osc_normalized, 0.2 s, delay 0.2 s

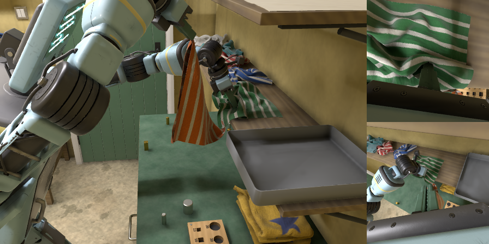R 531 0 1442, 62 42 -66, 57 -82 0, 2. L 720 170 1157, 46 -4 -88, -9 -100 0, 0. Base. Camera 427 -783 1600, 10 88 -47, 99 -11 0

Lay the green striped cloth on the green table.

[0.000, 0.000, 0.000, 0.000, 0.000, 0.000, 0.94, -0.037, 0.028, 0.125, 0.006, 0.006, 0.012, 0.73, 0.000, 0.000, 0.000]
